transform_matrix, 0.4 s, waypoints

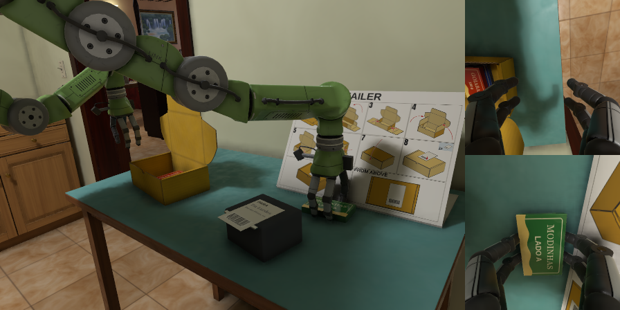R 616 -430 14, 0 0 -100, 99 12 0, 63, tips 19 -40 146, 18 39 146, -18 39 146, -18 -40 146. L 471 253 127, 5 -1 -100, 13 99 0, 78, tips 18 47 146, 18 -47 147, -18 -47 147, -18 47 146. Base. Camera -49 -793 388, 67 68 -29, 70 -71 -8
right matrix: -0.120 0.993 0.001 0.616 0.993 0.120 0.003 -0.430 0.003 0.002 -1.000 0.014; gripper: 0.063; thumb: 0.019 -0.040 0.146; index: 0.018 0.039 0.146; middle: -0.018 0.039 0.146; ring: -0.018 -0.040 0.146
left matrix: -0.990 0.132 0.051 0.471 0.132 0.991 -0.006 0.253 -0.051 0.001 -0.999 0.127; gripper: 0.078; thumb: 0.018 0.047 0.146; index: 0.018 -0.047 0.147; middle: -0.018 -0.047 0.147; ring: -0.018 0.047 0.146
base: 0.000 0.000 0.000

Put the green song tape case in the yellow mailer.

right matrix: -0.120 0.993 -0.001 0.615 0.993 0.120 0.003 -0.429 0.003 0.000 -1.000 0.070; gripper: 0.049; thumb: 0.019 -0.004 0.135; index: 0.018 -0.013 0.124; middle: -0.018 -0.013 0.124; ring: -0.018 0.011 0.126
